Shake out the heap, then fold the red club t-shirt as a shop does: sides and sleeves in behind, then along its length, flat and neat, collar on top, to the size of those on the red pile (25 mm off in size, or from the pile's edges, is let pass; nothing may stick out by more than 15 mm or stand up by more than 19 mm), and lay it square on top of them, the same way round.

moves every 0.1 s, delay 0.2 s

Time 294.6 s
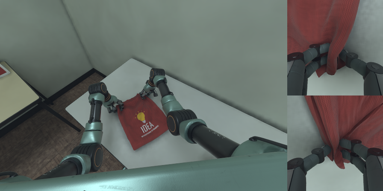C553 R505671375470596501418475448016t500484644i512516645m488517645e540607297 L459671347529596500418525448014t500515644i512484646m488485645e447622268 E494554

R498503497497499504500t500520491i500485495m500483494 L503503500502499496500t500491497i500509497m500508497
R498503498497499504500t500525487i500480492m500479491 L502503500502499495500t500482492i500516494m500516494
R499502498497499505500t500522488i500481492m500481492 L502502500503499494500t500474486i500522490m500522490
R499502497497499506500t500521488i500481492m500481492 L502500500504499494500i500519491m500520491
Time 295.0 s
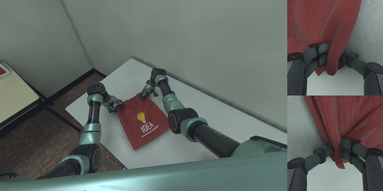C553 R504671375466594497420469448008t500489642i512514644m488513645e541606299 L460671347534594503420530448013t500515644i512484646m488484646e446623266 E494554

R499502497496499507500t500521488 L502501500504499493500t500480489
R499503498496499507500 L502501501504499493500m500519492
R499502498497499505500i500481492 L502501501503499495500
R498502497498499503500m500480491 L502500501502499497500
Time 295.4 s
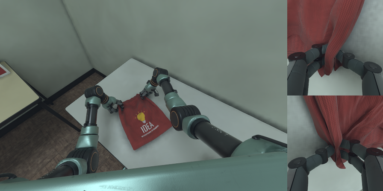C553 R503671374458591493424461449004t500491642i512513644m488512645e544604302 L461671347542591508424539449002t500508641i512489644m488489644e443624264 E494554

R498501496 L503500501t500480488
R498501497 Li500519491m500519491
L502501500
R498502498
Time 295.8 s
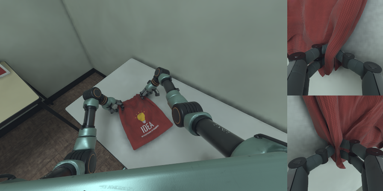C553 R503671374454588489426455449004t500492641i512513644m488512645e545602303 L461671348546588511427545449002t500508641i512489644m488489645e441624262 E494554

hold
L501501500
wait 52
R499499497499501501500 L501498499502501500500
R499495496498502502500 L501494499503503500500
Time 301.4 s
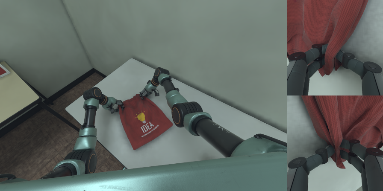C553 R503671374454588489427455449004t500492642i512513644m488512645e545602303 L462672348546588511427545449002t500508641i512489644m488489645e442624262 E494554

R500493496497503502500 L500492499504503499500
R500492497497503502500t500521488i500481492 L500490499505503499500
R501491498499501503500t500519490i500482493m500482492 L500490497506501499500m500519491
R502490497500499504500t500514494i500487495m500486495 L500489497507500500500
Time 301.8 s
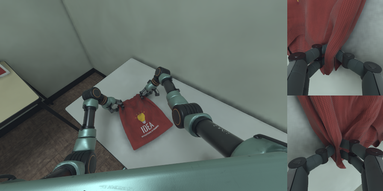C553 R503670373452587488426453452004t500492642i512513644m488512645e545603302 L462670348547587513425547453002t500508641i512489644m488489645e441625261 E494554

R504489498500499504500t500508497i500491497m500491497 L499490496507500500500
R503489498500499505500t500507497i500492497m500492497 L500490497507500500500
R503489499500499505500t500508497m500491497 L500490496507499500500
R502490498500498505500 L500489497508499499500
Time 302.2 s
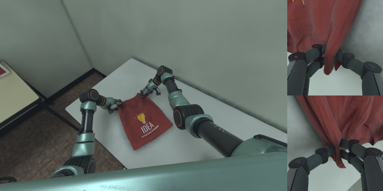C553 R503665372447584488429448453005t500491642i512513645m488512646e547604302 L462665347548585521425552459002t500508641i512489645m488489645e441626256 E494554

R502489499501498505500 L500490496507499499500
R503489499501498505500i500491497 L499490497507499500500
R503490498500499505500 L499490496507500500500
R502490498500499504500 L499490497507500500500
